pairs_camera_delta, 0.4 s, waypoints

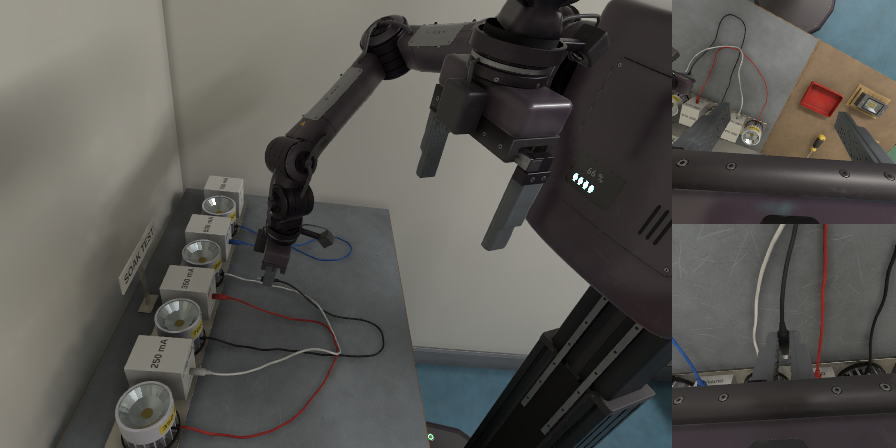R -141 112 882, -29 75 60, -1 62 -78, 10. L 121 -26 411, -13 78 61, 35 61 -71, 110. Base. Camera 719, 13 -78 -61

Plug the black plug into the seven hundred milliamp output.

R: position x=-8 y=-99 z=+109 rotation rx=+0.0 ry=+0.0 rz=-0.1 grip=-10 | L: position x=+0 y=+0 z=+0 | base forward=+0 left=+0 turn_left=+0.0
